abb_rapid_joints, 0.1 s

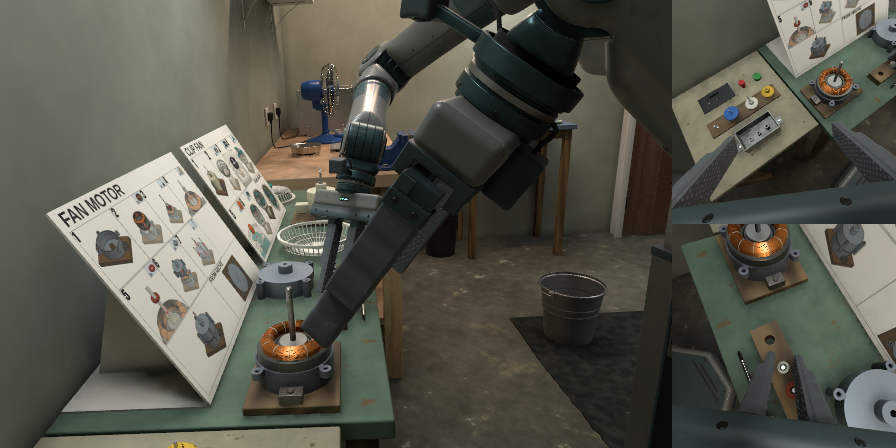R joints 47 55 -90 120 -145 48 33, 485 -195 44, 33 34 -88, 72 -70 0, 24. L joints 14 27 -6 135 -134 103 -2, 520 215 235, 45 -36 -82, -63 -78 0, 128. Torso joints 911. Base. Camera 603 570 403, -16 -94 -30, -98 18 -5
T_ROB_R: MoveAbsJ [47.3,55.1,-90.1,119.6,-145.3,48.0,32.7], vmax, fine, tool0;
T_ROB_R: g_MoveTo 24.3;
T_ROB_L: MoveAbsJ [13.7,27.2,-6.0,135.2,-133.8,103.2,-2.4], vmax, fine, tool0;
T_ROB_L: g_MoveTo 128.0;
Set_torso [911.0];
Set_base [0.0,0.0,0.0];

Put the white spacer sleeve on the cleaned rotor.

T_ROB_R: MoveAbsJ [46.8,54.9,-90.2,118.9,-145.7,47.5,32.6], vmax, fine, tool0;
T_ROB_L: MoveAbsJ [13.8,27.1,-6.0,135.2,-133.7,103.2,-2.4], vmax, fine, tool0;
Set_base [0.0,0.2,0.0];
